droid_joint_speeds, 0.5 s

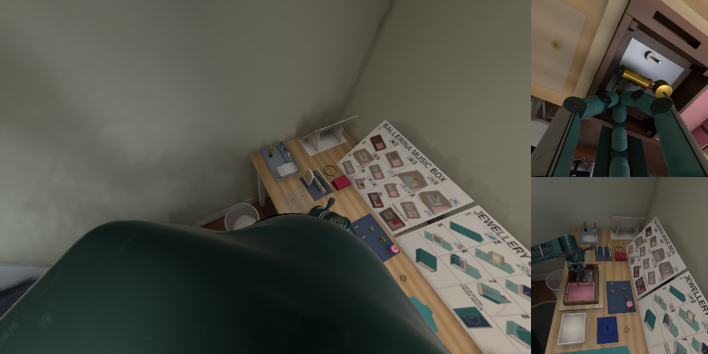R joints 30 -8 115 40 -97 108, 341 -71 834, 0 0 -100, -64 -77 0, 5, tips 0 -11 152, 9 5 152, -10 6 153. Torso joints 730. Base. Camera 87 30 1607, 43 22 -88, 45 -89 0

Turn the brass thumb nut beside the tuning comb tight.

[-0.03, -0.10, 0.05, -0.11, 0.34, 0.34, 0.97, 0.000, 0.000, 0.000, 0.000, 0.000, 0.000, 0.000, 0.000, 0.000, 0.000, 0.000, 0.000, 0.000]
